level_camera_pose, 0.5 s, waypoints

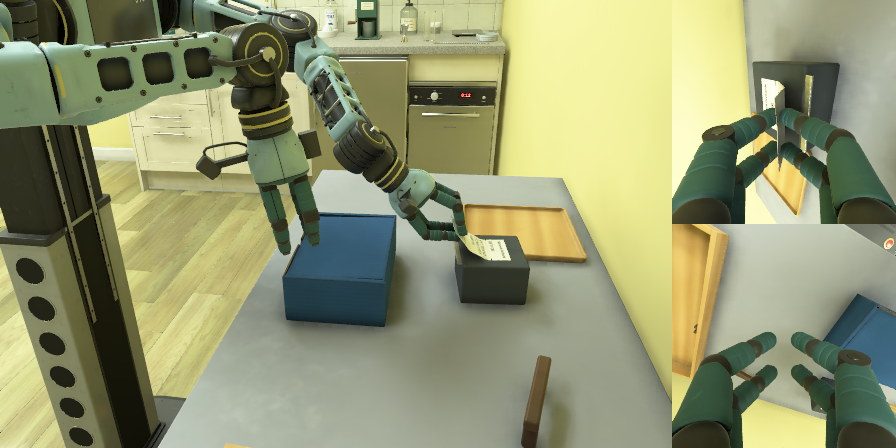R -60 313 626, 17 98 -4, -24 8 97, 13, tips 19 -14 131, 19 14 131, -19 15 131, -19 -15 131. L 192 436 876, 74 67 -8, -67 74 7, 0, tips 19 3 129, 19 -11 131, -19 -10 131, -19 4 129. Base. Camera 549, -1 43 90, 100 3 0
R485578407517598496476508597013t500500500i500500500m500500500r500500500 L548609469574567492433574507000t500500500i500500500m500500500r500500500 B500500500

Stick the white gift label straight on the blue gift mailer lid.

R485578406t500499500m500500499r500499499 L546590469583555491445583506001t498508502i500502499m500502499r500503501
